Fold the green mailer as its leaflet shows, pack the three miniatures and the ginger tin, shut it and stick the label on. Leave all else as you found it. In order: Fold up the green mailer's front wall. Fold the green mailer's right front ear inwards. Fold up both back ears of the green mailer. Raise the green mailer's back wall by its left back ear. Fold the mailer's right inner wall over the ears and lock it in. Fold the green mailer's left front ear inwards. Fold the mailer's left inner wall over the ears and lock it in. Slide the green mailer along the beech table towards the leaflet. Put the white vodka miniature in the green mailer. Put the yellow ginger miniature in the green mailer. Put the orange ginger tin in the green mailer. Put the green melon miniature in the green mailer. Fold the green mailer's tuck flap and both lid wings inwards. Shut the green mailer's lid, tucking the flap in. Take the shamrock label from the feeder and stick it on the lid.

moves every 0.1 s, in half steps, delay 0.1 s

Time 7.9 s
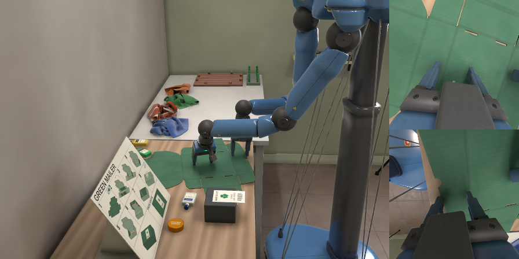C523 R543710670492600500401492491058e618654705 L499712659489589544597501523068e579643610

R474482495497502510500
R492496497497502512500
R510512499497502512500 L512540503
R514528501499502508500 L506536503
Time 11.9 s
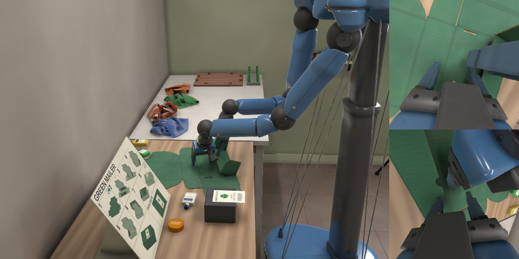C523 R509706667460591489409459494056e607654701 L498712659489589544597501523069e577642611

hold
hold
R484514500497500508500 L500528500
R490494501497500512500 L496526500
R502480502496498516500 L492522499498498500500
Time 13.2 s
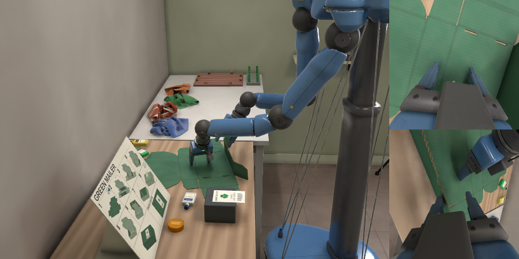C523 R524694669448585489415448495055e626654709 L496712658490590543597500523070e576641611

R568502537501500490500
R559504536501500492500
R545504529501500494500
R523504514
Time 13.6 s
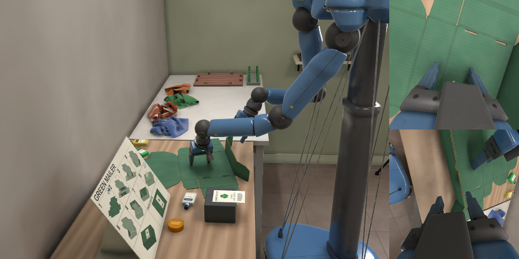C523 R540693676453588490412452494055e639651714 L496712658490590543597500523070e576641611

R504504504
R496502500500500498500
hold
hold
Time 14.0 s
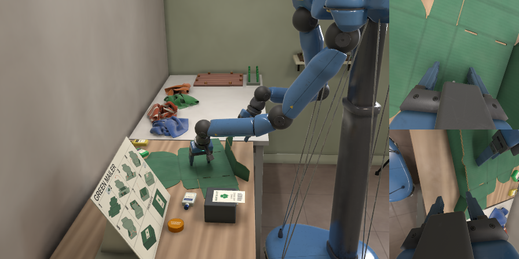C523 R543693678454588490412454494055e642650715 L496712658490590543597500523070e576641611

hold
hold
R498504500
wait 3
R497508508492518497460
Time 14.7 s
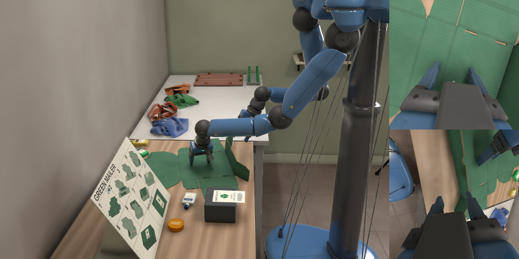C523 R543694678455589490411454494055e642650715 L496712658490590543597500523070e576641611

R496516518482538496460
R495522524475554493460
R495526528471566493500
R495528532469572493460
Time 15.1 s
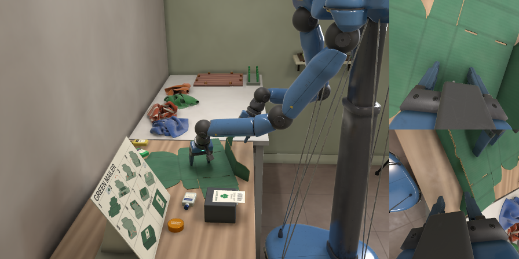C523 R543696681455589491412457522043e644650715 L496712658490590543597500523070e576641611

R497528532467572492472
R495526530467572492500
R495528530467572490500
R495528530467572490500
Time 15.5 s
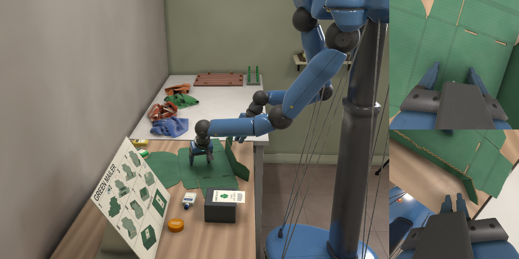C523 R543702688455589494438474574008e646650712 L496712658490590543597500523070e576641611

R495528528469570493500
R486532521476554495500
R474534515484536496500
R464522518492518497500
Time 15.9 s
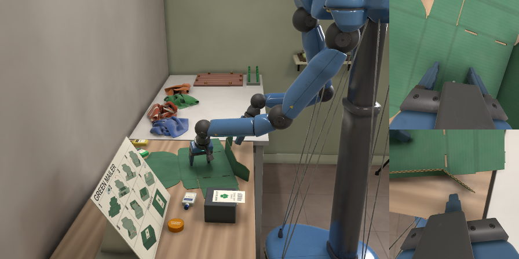C523 R542708694457590495480496598000e645650709 L496712658490590543597500523070e576641611

R457508524
R453502525
R449500523498500498500
R448500515490496497500
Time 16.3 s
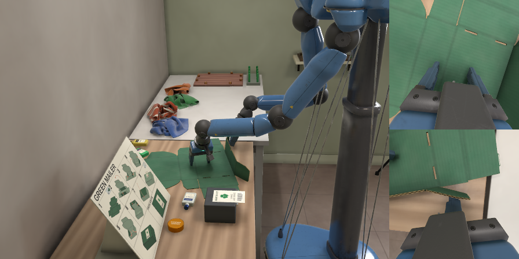C523 R533711699458590495488500599000e637652706 L496712658490590543597500523070e576641611

R447500506483492494500
R448502495479490486500
R451502485478490478500
R456502475479492474500
